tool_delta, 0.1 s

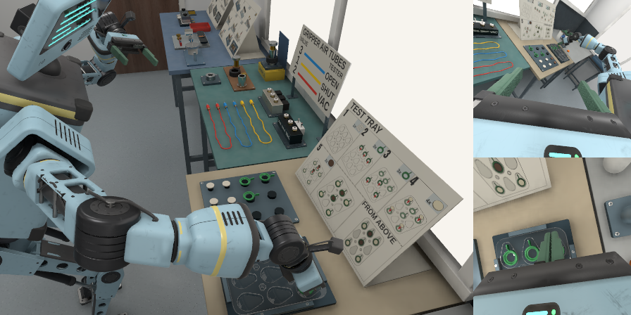R 185 698 415, 48 87 11, 22 0 -98, 1. L -313 438 1038, 65 35 -68, -59 -35 -73, 110. Base. Camera 735, 0 63 78, 100 0 0

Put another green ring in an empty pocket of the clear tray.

R497499508500500500499
